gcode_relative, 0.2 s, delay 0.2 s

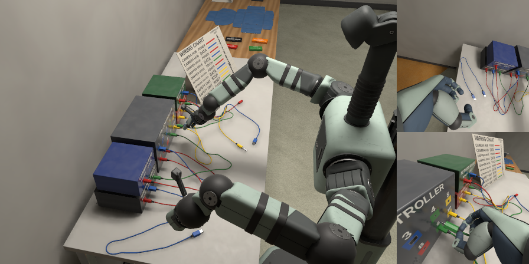R 657 -277 904, 60 21 -77, 3 -97 -24, 0, tips 14 29 90, 16 44 92, 6 37 53, -8 36 48. L 478 316 1151, -11 -84 -52, -64 -35 69, 15, tips 14 -20 90, 14 -58 92, 5 -36 63, -8 -34 55. Base. Camera 314 839 1867, 18 -74 -65, -97 -23 -1

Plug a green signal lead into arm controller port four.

T1 G91 G1 X2.8 Y-2.8 Z-0.9 A0.1 B1.7 C-1.0 S0.0
T2 G91 G1 X0.0 Y0.0 Z0.0 A0.0 B0.0 C0.0 S14.1
